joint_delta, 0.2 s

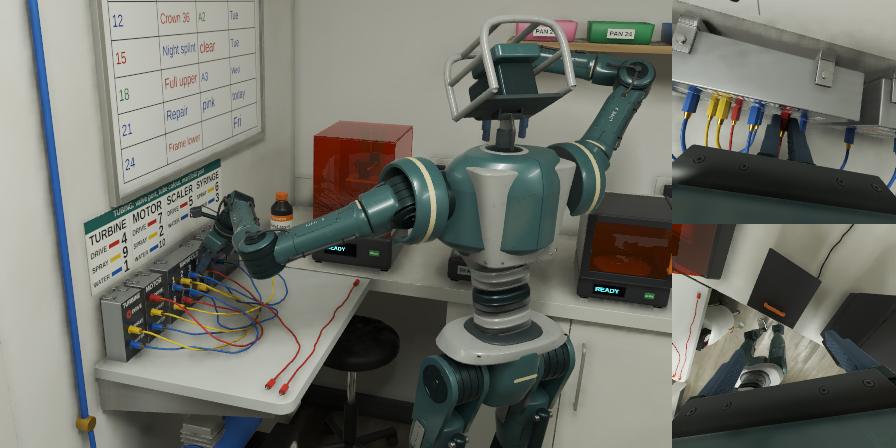R joints -12 133 44 109 139 -96 44, 334 -249 428, 0 0 -100, 0 -100 0, 110. L joints 35 64 -33 87 42 -79 61, 517 541 101, 34 38 -86, 74 -67 -1, 12. Torso joints 500. Base. Camera -1064 913 773, 85 -41 -33, -42 -91 2

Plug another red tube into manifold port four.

L497502501503505502499515 B500500500
